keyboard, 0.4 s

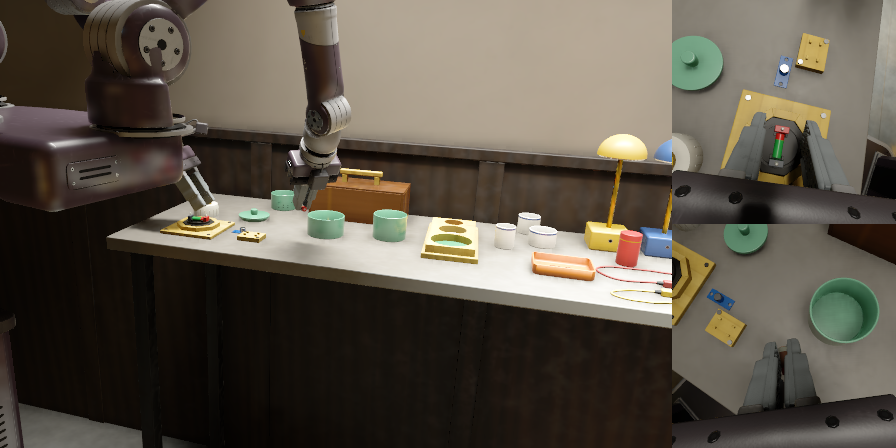R -58 287 1141, -22 84 49, 91 -1 42, 9. L -279 314 1214, 55 82 -12, -20 0 -98, 36. Base. Camera 379, 1 28 96, 100 -4 0

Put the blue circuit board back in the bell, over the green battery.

R> d1 x9 L> d71 f9 s9 e3
